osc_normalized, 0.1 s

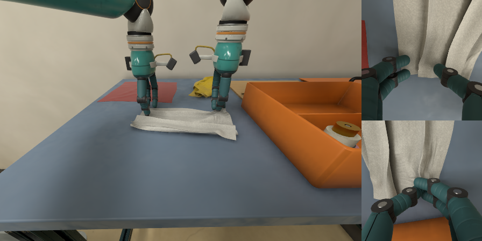R 525 -103 43, 1 0 -100, 99 -13 1, 0, tips 0 -4 145, 12 -3 144, -12 6 147. L 553 93 25, -3 0 -100, -100 3 3, 34, tips 0 26 146, 12 -25 147, -12 -25 147. Base. Head 0 32. Camera 198 0 198, 85 0 -53, 0 -100 0

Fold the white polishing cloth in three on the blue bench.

[0.000, 0.000, 0.000, 0.000, 0.000, 0.000, 1.00, 0.000, 0.000, 0.000, 0.000, 0.000, 0.000, 0.000, 0.000, 0.000, 0.000, 0.000, 0.000, 0.000, 0.000, 0.006, 0.47, 0.000, 0.000, 0.000, 0.000, 0.000, 0.000, 0.000, 0.000, 0.000, 0.000, 0.000, 0.000, 0.000, 0.000]
